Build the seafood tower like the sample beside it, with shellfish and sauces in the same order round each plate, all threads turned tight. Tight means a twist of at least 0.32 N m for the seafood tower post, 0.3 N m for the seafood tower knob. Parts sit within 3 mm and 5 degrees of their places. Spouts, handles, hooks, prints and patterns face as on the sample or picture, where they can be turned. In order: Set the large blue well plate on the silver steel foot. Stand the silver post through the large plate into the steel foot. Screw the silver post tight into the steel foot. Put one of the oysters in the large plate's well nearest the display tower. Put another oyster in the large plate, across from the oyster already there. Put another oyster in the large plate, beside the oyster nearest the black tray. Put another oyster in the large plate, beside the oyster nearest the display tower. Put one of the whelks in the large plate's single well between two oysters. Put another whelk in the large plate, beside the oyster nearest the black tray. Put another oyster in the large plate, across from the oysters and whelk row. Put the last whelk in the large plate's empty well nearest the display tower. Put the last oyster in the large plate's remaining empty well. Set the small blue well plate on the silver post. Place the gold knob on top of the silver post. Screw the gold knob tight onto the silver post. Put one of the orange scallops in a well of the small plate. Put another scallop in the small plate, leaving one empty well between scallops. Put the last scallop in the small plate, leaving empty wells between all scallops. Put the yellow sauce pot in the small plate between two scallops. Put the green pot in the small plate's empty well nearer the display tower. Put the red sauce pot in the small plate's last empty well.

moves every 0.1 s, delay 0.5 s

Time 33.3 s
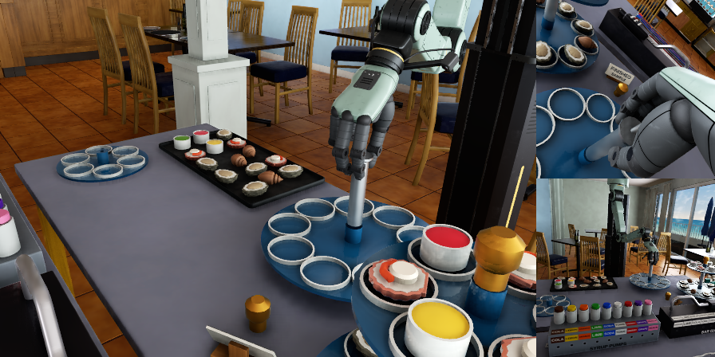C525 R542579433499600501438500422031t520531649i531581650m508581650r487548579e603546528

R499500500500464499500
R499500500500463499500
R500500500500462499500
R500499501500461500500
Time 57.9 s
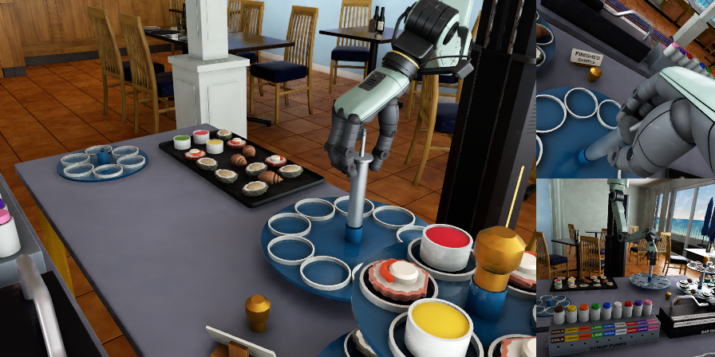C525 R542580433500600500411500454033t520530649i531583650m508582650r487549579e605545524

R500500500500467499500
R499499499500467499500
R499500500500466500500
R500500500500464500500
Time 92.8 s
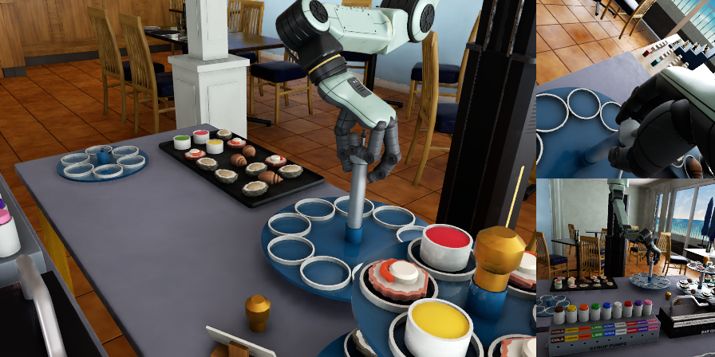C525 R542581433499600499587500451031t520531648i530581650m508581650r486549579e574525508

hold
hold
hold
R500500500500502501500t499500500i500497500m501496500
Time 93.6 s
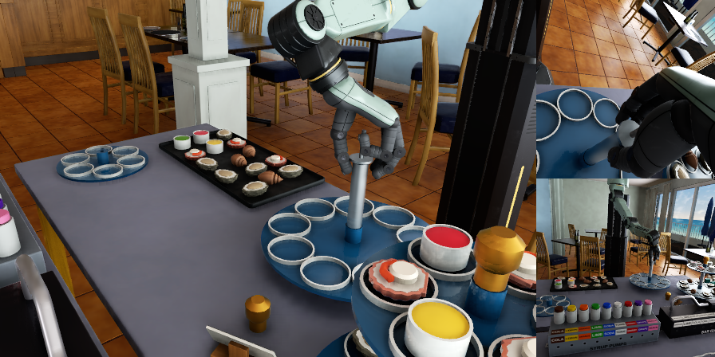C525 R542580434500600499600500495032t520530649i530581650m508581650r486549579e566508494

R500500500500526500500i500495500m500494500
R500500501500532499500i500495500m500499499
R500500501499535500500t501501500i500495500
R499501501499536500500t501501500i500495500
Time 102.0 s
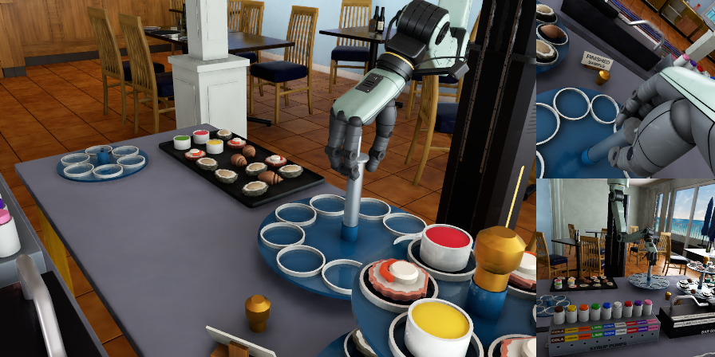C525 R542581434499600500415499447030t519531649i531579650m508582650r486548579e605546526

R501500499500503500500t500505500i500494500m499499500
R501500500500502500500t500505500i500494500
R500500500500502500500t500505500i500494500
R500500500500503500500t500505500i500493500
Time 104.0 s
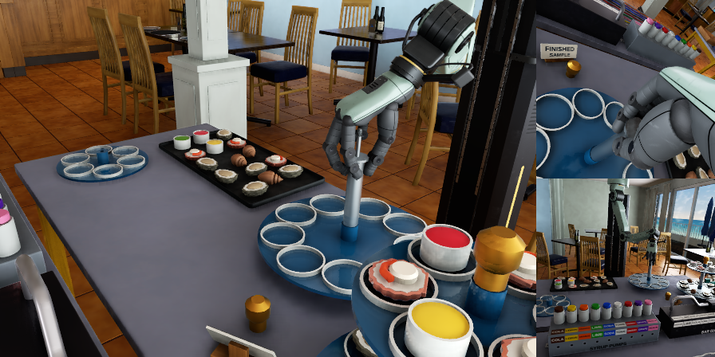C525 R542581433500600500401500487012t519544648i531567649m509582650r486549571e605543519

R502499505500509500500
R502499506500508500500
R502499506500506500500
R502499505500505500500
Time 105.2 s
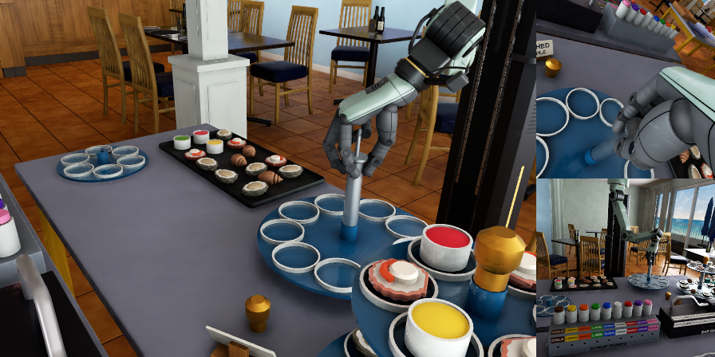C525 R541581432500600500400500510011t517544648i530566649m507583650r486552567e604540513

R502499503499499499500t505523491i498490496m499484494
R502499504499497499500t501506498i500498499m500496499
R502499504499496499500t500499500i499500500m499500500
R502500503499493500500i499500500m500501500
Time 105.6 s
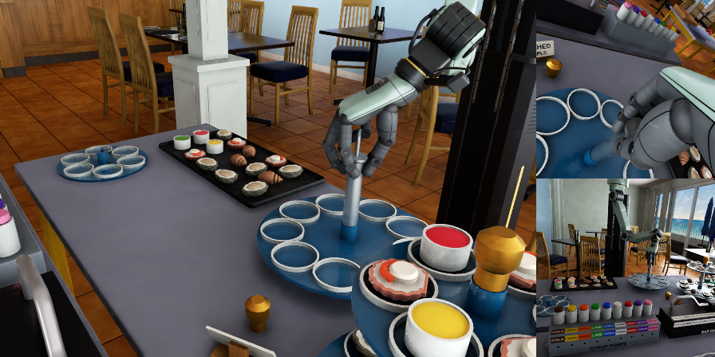C525 R541581432499600500400499507011t519544648i530566649m509583650r486552568e604540513

R502500503500485500500t499499500i499500500
R502500503500476500500t499499500m501500500
R501500502499470500500t499496500i499501499m500503500
R501500502499467500500t499489500i500508499m500507500r500498504
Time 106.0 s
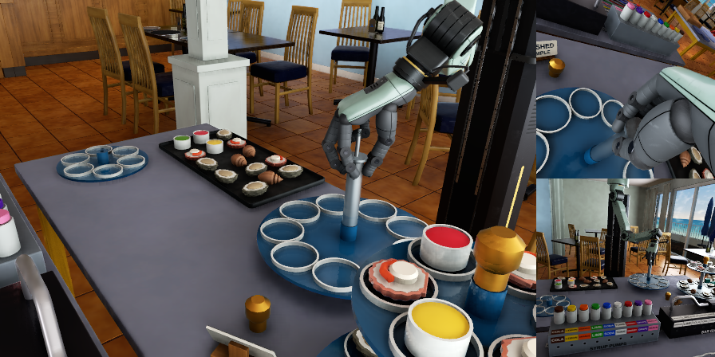C525 R541581433500600500400500504013t520543648i531567649m509584650r486552568e604541514

R501500501499466501500t499487500i500513499m499506499r500497507
R500500500499466501500t500492501i500512500m499502500r500497508
R499499500499467500500t501498501i500505501m500498500r500499507
R499499500499467500500i500500501m500497500r500499505
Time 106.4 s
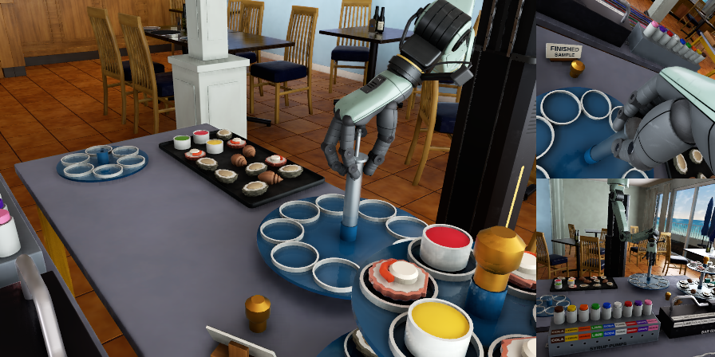C525 R541581433501600500403501476017t520542648i531570650m509585650r486552568e605543519

R500499500499467500500m500497500
R500499500499468500500m500497500r500500502
R500499500499468500500i500499500m500497500
R500500500500467500500m500497500
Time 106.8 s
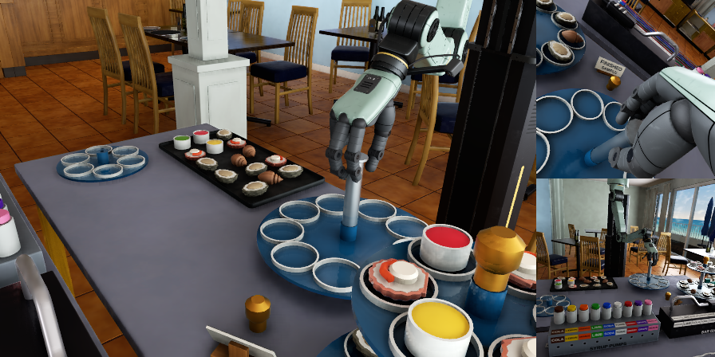C525 R542581433500600500423500436037t519530648i531582649m508591650r486549574e604546528

R499500500500466500500m500497500
R499499500499465500500m500497500
R499499500499463500500m500497500
R498499499500461500500t497501499
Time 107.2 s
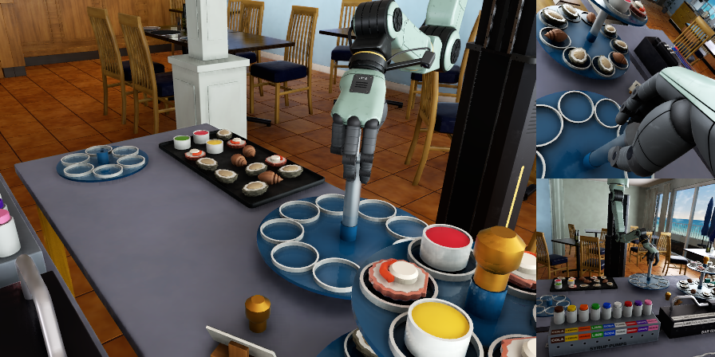C525 R542581433500600500469500405034t520531649i531582650m508587650r486548579e600546529

R497499499500460500500
R497499498500460500500t494502499
R496499497500460500500t492502499
R497499496500463500500t489503499
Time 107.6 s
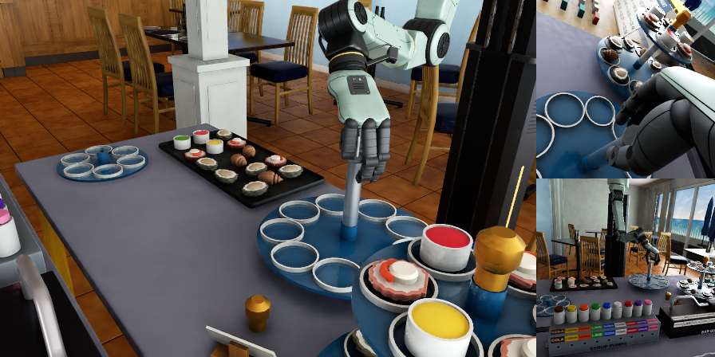C525 R542581434500600499514499401033t522530649i531581650m508584650r486549580e591541525

R497499495500466500500t486502499
R497499494500467500500t484502499
R499499494501470500500t485504499
R501499495501475500500t488507498
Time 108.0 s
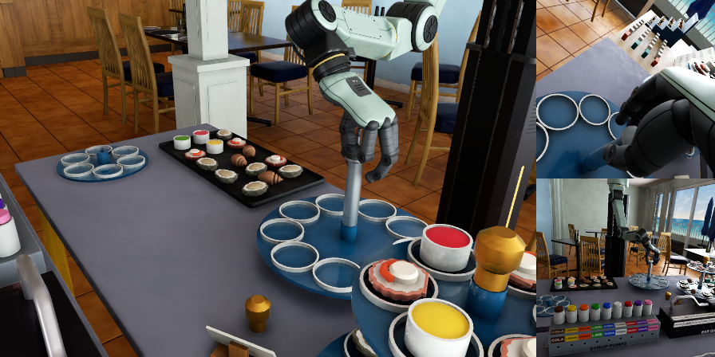C525 R543581435500600499573500432032t527530649i531581650m508582650r486549580e578532514

R502498498500485500500
R502498500t498506499
Rt502505499
Rt504506500
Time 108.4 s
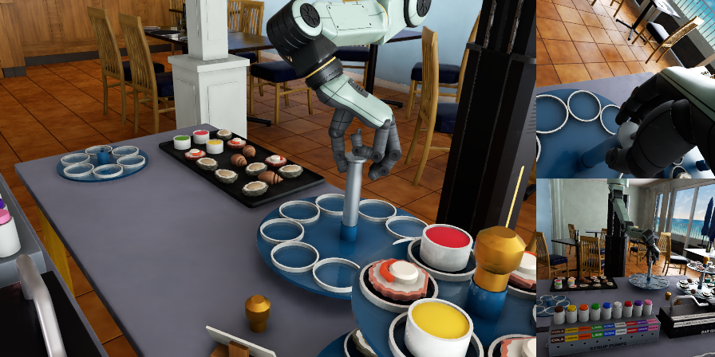C525 R541581435500600499597499476035t519527649i531581650m508582650r486549580e569517502

Rt507504500i500499500m500498500
R502499500501501501500t508501501i500495500m500495500
R502499501501503501500m500495500
R501499502500504500500t506501500i500495500m500495500
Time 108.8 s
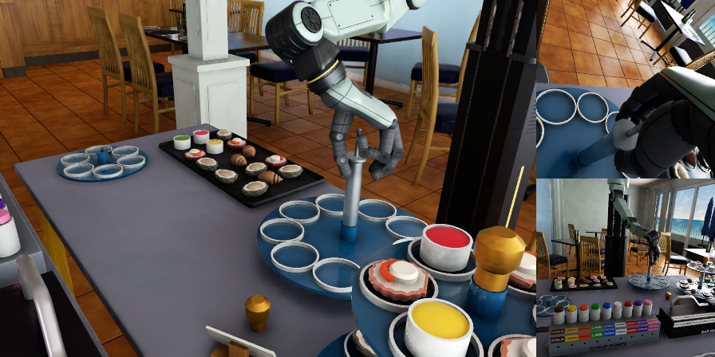C525 R542581433501600499600499494032t510530648i531581650m508582650r486549580e566508494

R501499502500504500500i500495500m500495500
Ri500495500m500495500
R501500501500503501500t504503500i500495500m500495500
R501500501500504501500i500495500m500495500
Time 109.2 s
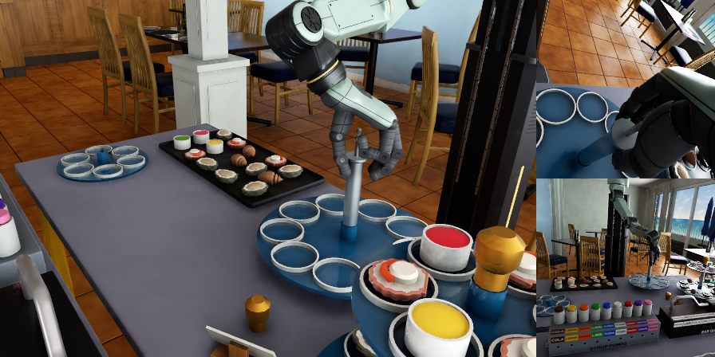C525 R542581433500600499600499493030t514529649i531578650m508578650r486549580e566507494

R501499502500505500500i500495500m500495500
R501499502501507500500i500494500m500495500
R501500502501510500500i500494500m500494500
R501500502500512500500t504509499i499496499m500498499
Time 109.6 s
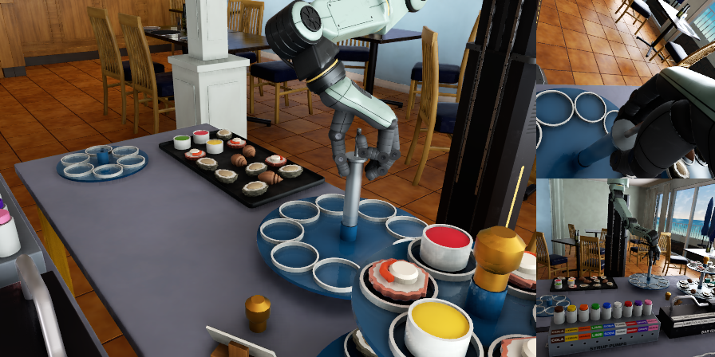C525 R542581433501600499599499489026t516527649i531572650m508572650r486549580e566509495

R501500502500512501500t506525495i498491496m499493496r500500497
R501500502500512501500t508539488i496484492m499488492r500500496
R502500502500512500500t509543485i496481491m499486492
R503499502500512500500i496479491m499489494r500500497
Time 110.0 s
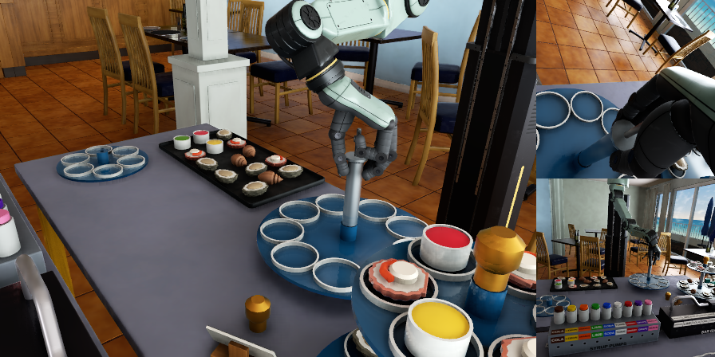C525 R542581433501600499598499482022t515526649i531568651m508567650r486549580e567512497

R504499503501512501500t510539486i495479490r500500497
R505499504501508501500m496488493r500500497
Rt511538486r500501497
Ri498477490r500501497
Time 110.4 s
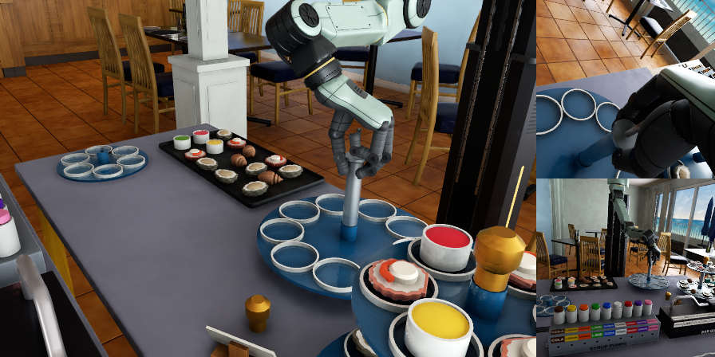C525 R541581433501600499593499463014t514531648i531567650m508560647r486549577e569517502

hold
R505499500501501502500m500490494r500501497
R506499500501505502500
R506499501501509502500
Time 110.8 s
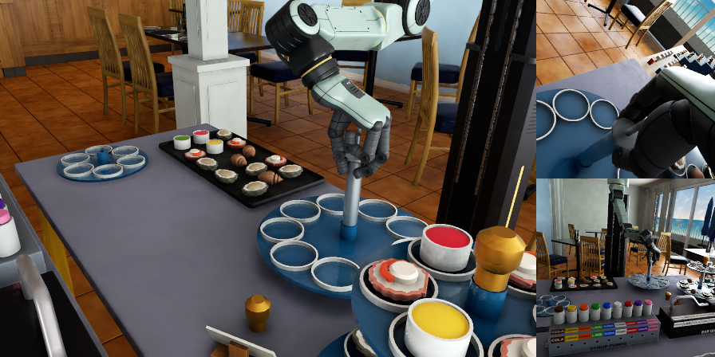C525 R540581433502600498588497452014t514531648i527569650m508560647r486549573e570521506

R506499501501511502500r500501498
R506499501502511501500
R506498500502507501500
R506499499501503502500
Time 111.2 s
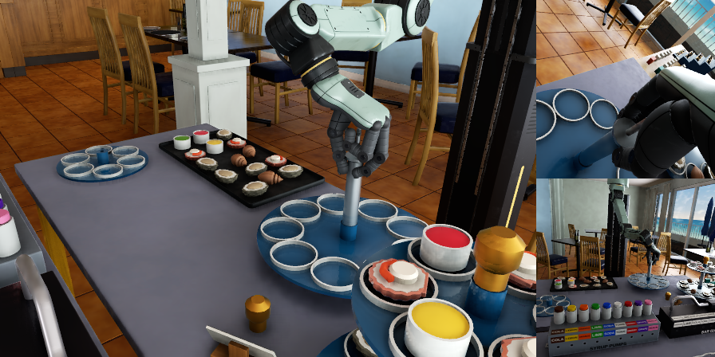C525 R540581433502600498587497451013t515532648i529569651m507559647r486550570e571522506

hold
hold
R506498498501504502500
R506498498501508502500
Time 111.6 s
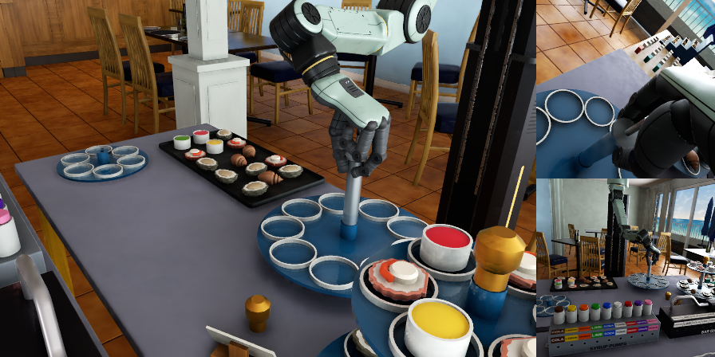C525 R540581434502600498579497439013t514531648i530568650m508559647r486551567e573526509

R506498498501509501500
R506499498501510501500
R506499498501510502500
R506499498502509502500
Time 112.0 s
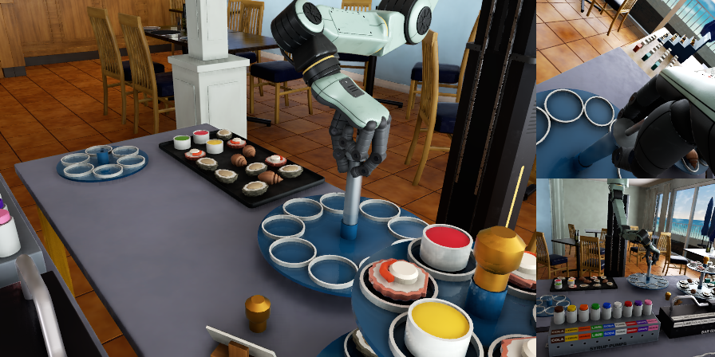C525 R540581434502600498577497437013t515531648i530568650m508559647r486551567e574527510

R506499498502506501500
R506499498501502501500
hold
Rm499492495
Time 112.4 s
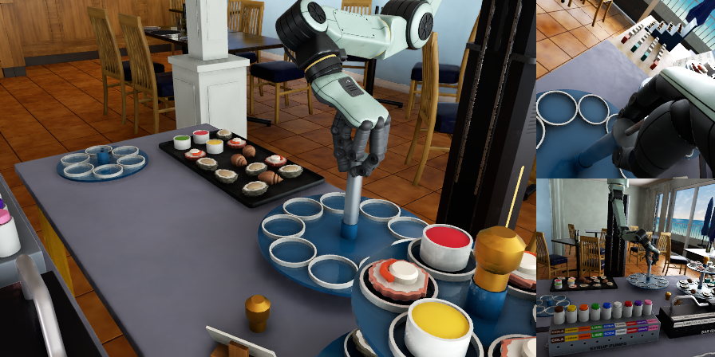C525 R540581434502600498568497427013t514531648i530568650m508559647r486551567e576530513

hold
R506498496502504501500
R506498496502508501500
R506498496501510502500
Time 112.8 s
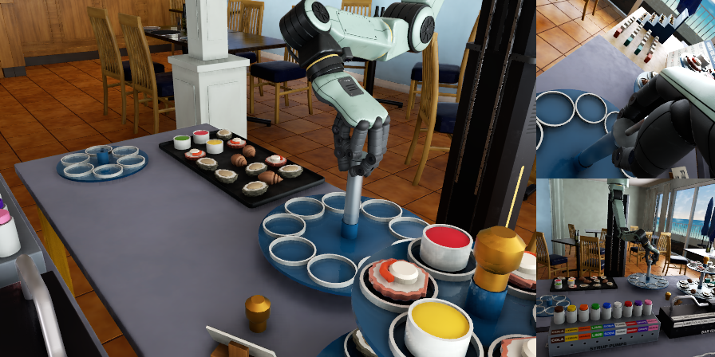C525 R540581434502600498564497423013t515531648i530568650m508559647r486551567e578532515

R506499497501510502500
R506499497501510501500
R506499497501509501500
hold
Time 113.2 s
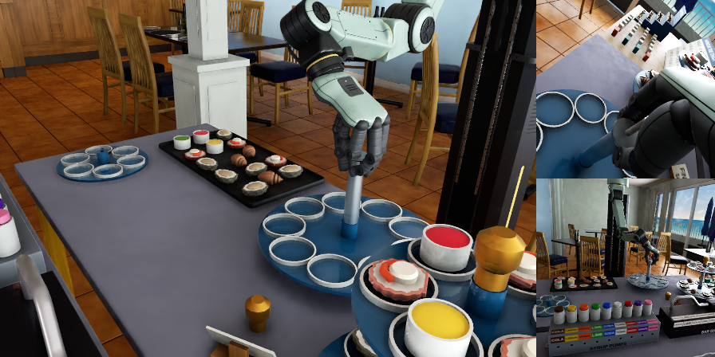C525 R540581434502600499560498420013t514531648i530568650m507559646r486551567e578532515

hold
R506499496502501501500
hold
hold
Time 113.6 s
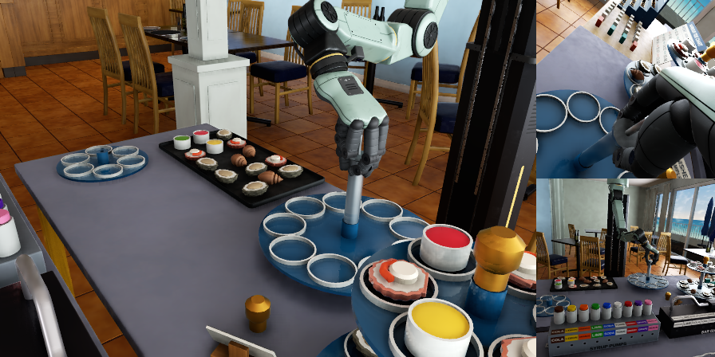C525 R540581434502600498548497413013t514531647i530568650m507559646r486551567e581535518

R502500499500500500500t512538487i496477489m499492496
hold
hold
Rt508539487i503473488m501495497
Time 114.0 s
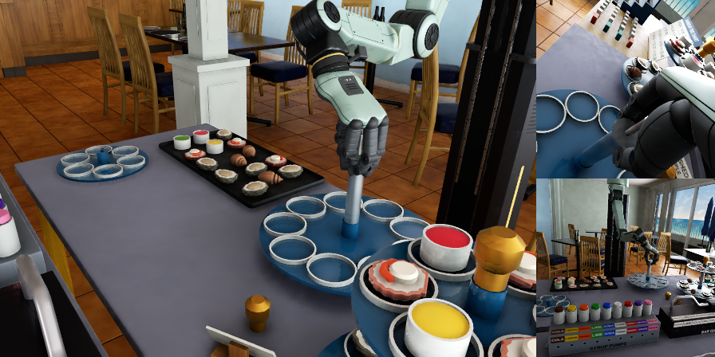C525 R540581434501600498546498411013t514531647i530568650m507559646r486551567e582536519

Rt507533489i504474488
Rt503514497i500490497m500498499
Rt501499500i493501500m499499500
Ri495502500m499500500
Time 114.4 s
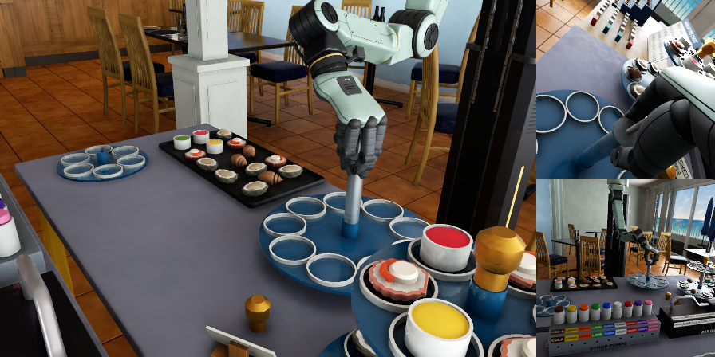C525 R540581435502600497547497412014t517531648i522569650m506558646r486551567e582536520

Rt502500500
Rt502501500i499502500m500502500
Rt503501500i500505500m499507501r500499502
Rt504499500i501509500m499514502r500498505
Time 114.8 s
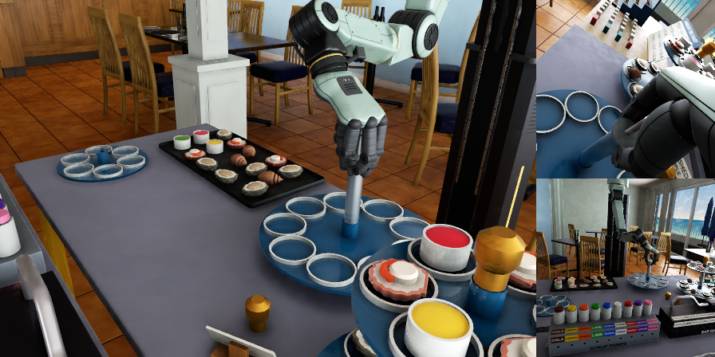C525 R540581435502600497546497412015t515530648i526569650m507559647r486551567e582536520

Rt505497501i503511500m500520503r500497507
Rt506498501i505508500m501516502r500498507
Rt506500501m502510501r500499507
Rt505502500i504501500
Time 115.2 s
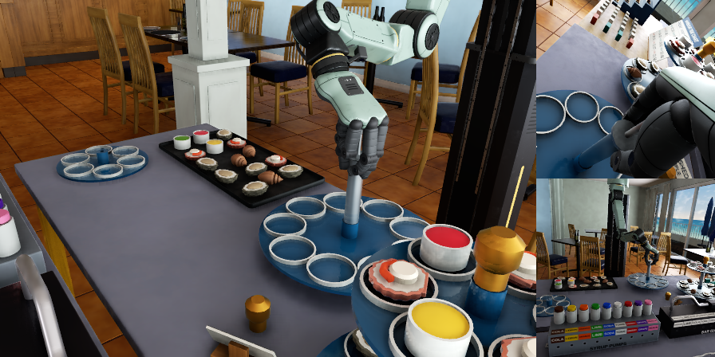C525 R540581434502600498546497411020t515526648i523571650m507559646r486551567e582536519

Ri503500500r500500503
Rt503503500
hold
Rt502503500r500500501
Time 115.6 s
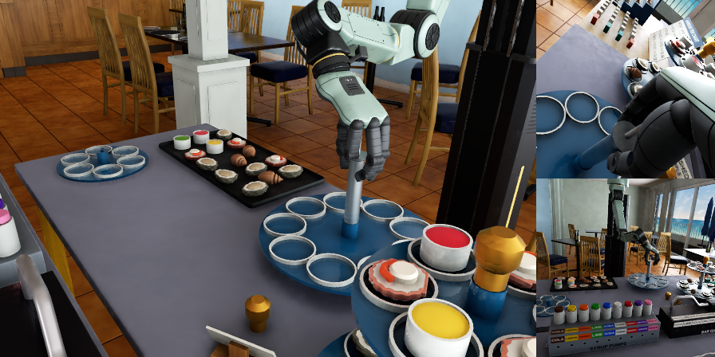C525 R541581434501600498546498411039t518522649i527582650m507579649r486548575e582536519

hold
Rt501503500i500498500
R502499499501502501500t500502500i500494500m500496501
R504499497501504501500t499502500
R504499497500504500500i500494500m500495500
R503499498500503500500i500494500m500494500
R502499499500503500500i500494500m500494500
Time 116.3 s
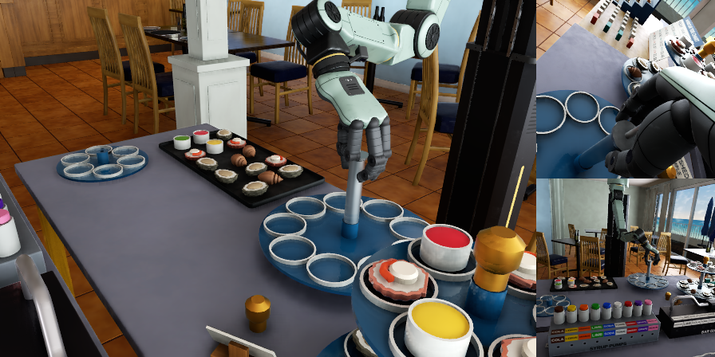C525 R541581434501600498546498411039t520524649i530582650m508582649r486548580e582536519

R501499498500503501500i500494500m500495500
R501499498500503501500i500494500m500494500
R502499499500504500500i500493500m500494500
R502500499500507500500i500493499m500494499
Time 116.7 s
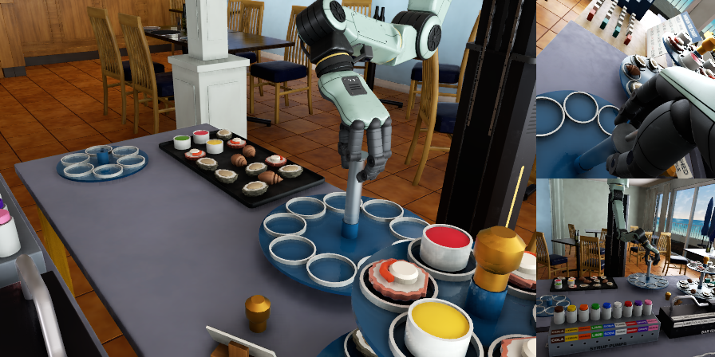C525 R541581434501600499543499410037t517521649i530576650m508578650r486548580e583537520

R501501498500510500500m500494499
R502501498500512500500t503509499m500499499
R502501498500512500500t504522496i498493497m500495497r500501498
R502501498500512500500t505536491i497487494m499489494r500500496
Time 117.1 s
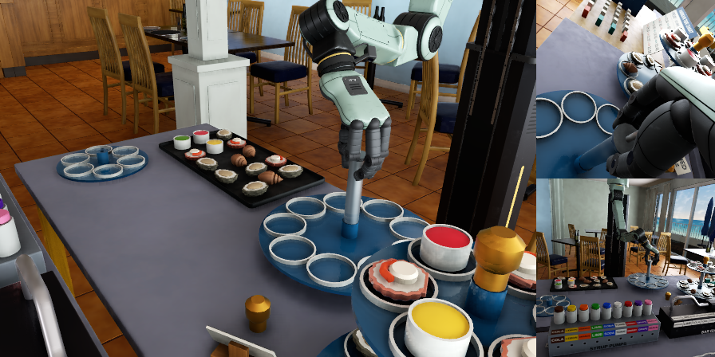C525 R541581434500600499539499408031t517521649i531570650m508572650r486548580e585538520

R502501497500511500500t506545486i496482492m499485492
R502501497500511500500t507543487i496482492r500500496
R503500497500511501500t508542487i494484492r500500497
R504500497501508501500i491487494m497486492r500500497
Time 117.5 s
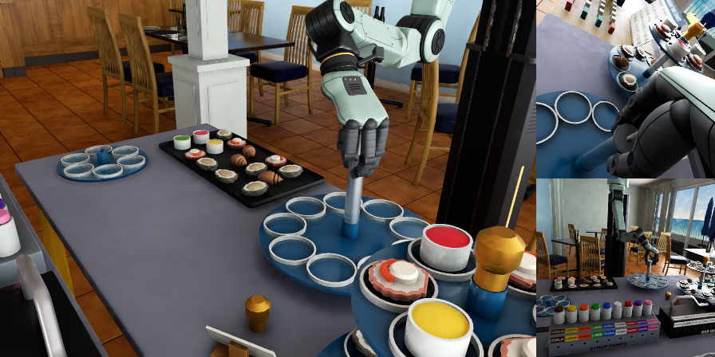C525 R541581434501600499526499403023t517521649i531563650m508564649r486548580e587540523

Rt509541487i491487493m497485491r500501497
R504500496501501500500t510541487i492485492r500501497
Ri497481490m504488493r500501497
hold
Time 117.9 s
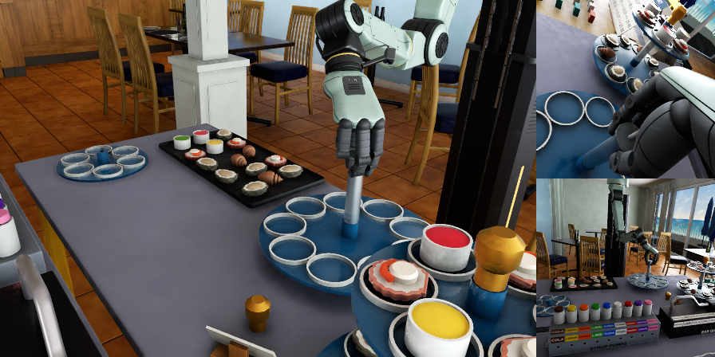C525 R541581434501600499509499400017t515525648i535559649m509563648r486548576e591542525

R502500495501503500500t507540487i501478490r500501497
R504500496501507500500
R505500496502508500500t505541487i497481491m497485491r500501498
R505500496502508500500i493484493m496484491r500502499
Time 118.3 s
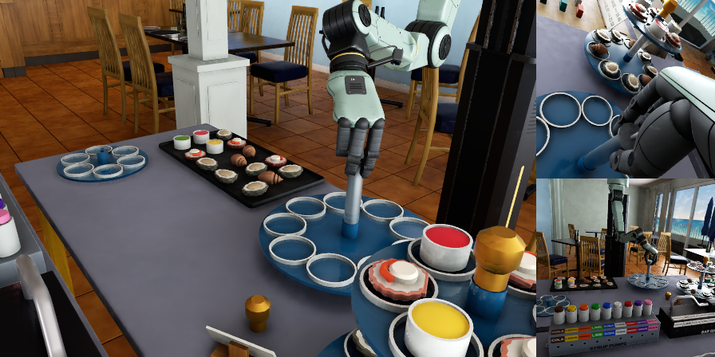C525 R541581435501600498502498400018t516526648i526564650m502561647r486549572e593543527

R505500496502509499500
R505500496502509499500
R505500495501509500500t511540487m497483490
R505500495501509500500
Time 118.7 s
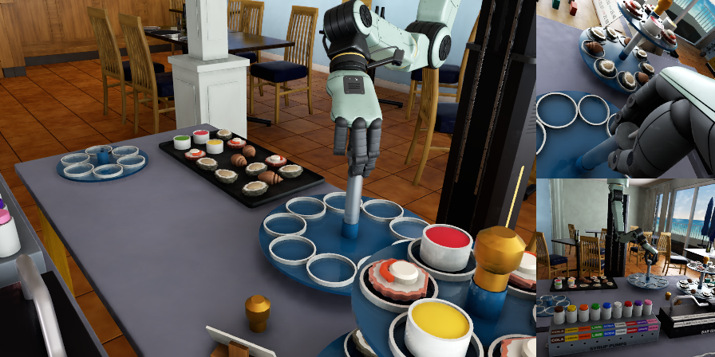C525 R540581434500600497497497400018t517525648i534561649m511564649r486550568e594543528

R506500495502506500500
hold
Rt513540487i491486492m500484491
hold
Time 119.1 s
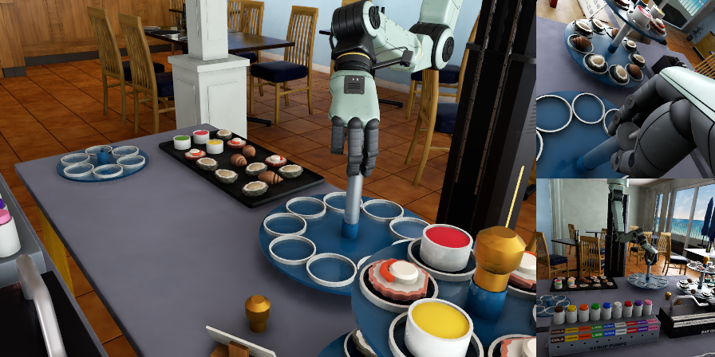C525 R540582435501600498484498401016t514526648i535559649m509564648r486552567e596544529

hold
R500500494501506501500t513541487i498481491m502486492
R499500494501511501500
R499500493501512500500
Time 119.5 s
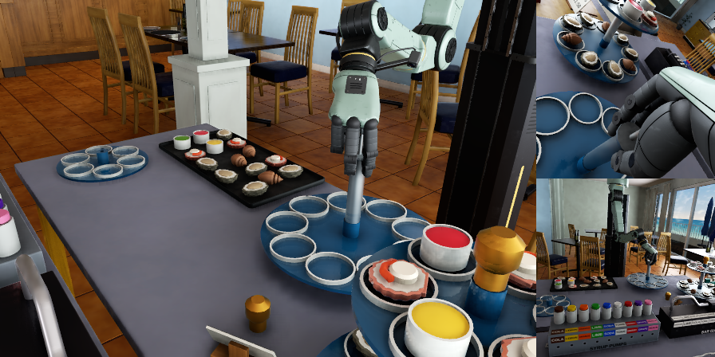C525 R541582435501600498476498403016t514526648i535558649m507563648r486552567e598545529

R502500493501510500500t505542487i492487494m499487493
R502500493501506500500
hold
Rt507541487i495483492
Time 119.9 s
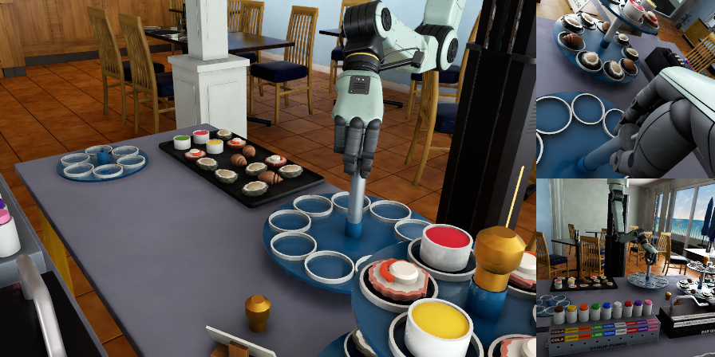C525 R542582435501600498475498403018t515525648i526563649m504562647r486552567e599546530

hold
R497500493501501499500
R498500492501504499500i491487494
R497500492501508500500
